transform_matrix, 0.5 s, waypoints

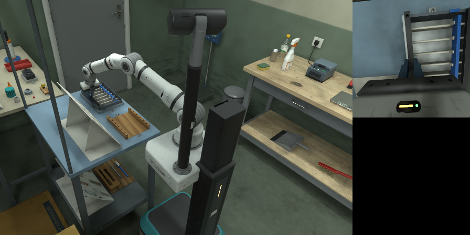R 800 210 68, 26 0 -97, 3 -100 1, 13. Base. Camera -686 757 1071, 60 -53 -60, -62 -78 7
matrix: 0.966 0.034 0.255 0.800 0.035 -0.999 0.002 0.210 0.255 0.008 -0.967 0.068; gripper: 0.013
base: 0.000 0.000 0.000

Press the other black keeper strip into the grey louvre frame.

matrix: 0.966 0.035 0.255 0.800 0.035 -0.999 0.001 0.210 0.255 0.008 -0.967 0.057; gripper: 0.000
